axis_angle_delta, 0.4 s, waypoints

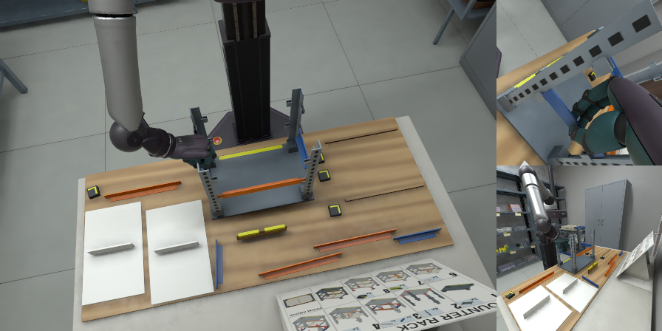R 456 -212 159, 19 11 -97, -27 96 6, 0, tips 15 40 124, 23 56 124, 6 52 125, -10 43 56, -22 42 51. Base. Camera 931 -137 992, -47 4 -88, 19 98 -5

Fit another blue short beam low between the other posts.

position: 0.0 0.0 -0.5; rotation: -0.15 -0.07 -0.99 0.3; thumb: -0.1 0.6 -0.2; index: -0.1 -0.2 -0.1; middle: 0.0 -0.3 -0.2; ring: 0.1 -0.1 0.1; little: 0.1 -0.1 0.1
base: 0.0 0.1 0.0
